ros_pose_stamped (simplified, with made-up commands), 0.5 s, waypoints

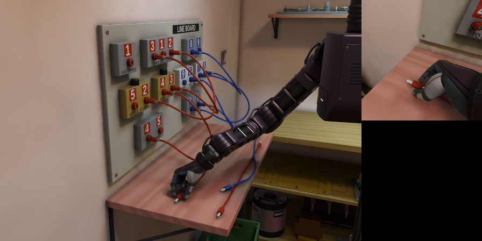R 505 56 13, 10 49 -86, 98 -21 0, 12, tips 13 22 105, 13 57 105, 5 37 62, -8 34 56, -18 33 50. Base. Camera 298 962 547, 21 -93 -30, -98 -22 0
pose: {position: {x: 0.5054, y: 0.0556, z: 0.0127}, orientation: {x: -0.750, y: -0.608, z: -0.202, w: 0.164}}
gripper: {position: 0.0123}
thumb: {thumb_x: 0.0129, thumb_y: 0.0219, thumb_z: 0.1047}
index: {index_x: 0.0128, index_y: 0.0569, index_z: 0.1053}
middle: {middle_x: 0.0055, middle_y: 0.0368, middle_z: 0.0622}
ring: {ring_x: -0.0082, ring_y: 0.0339, ring_z: 0.0557}
little: {little_x: -0.0178, little_y: 0.0330, little_z: 0.0501}
base: {forward: 0.0000, left: 0.0000, turn_left: 0.000}

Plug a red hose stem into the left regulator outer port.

pose: {position: {x: 0.5052, y: 0.0553, z: 0.0125}, orientation: {x: -0.750, y: -0.608, z: -0.203, w: 0.164}}
gripper: {position: 0.0046}
thumb: {thumb_x: 0.0123, thumb_y: 0.0272, thumb_z: 0.1046}
index: {index_x: 0.0128, index_y: 0.0519, index_z: 0.1053}
middle: {middle_x: 0.0054, middle_y: 0.0370, middle_z: 0.0620}
ring: {ring_x: -0.0082, ring_y: 0.0338, ring_z: 0.0553}
little: {little_x: -0.0176, little_y: 0.0330, little_z: 0.0501}
base: {forward: -0.0001, left: 0.0000, turn_left: 0.000}
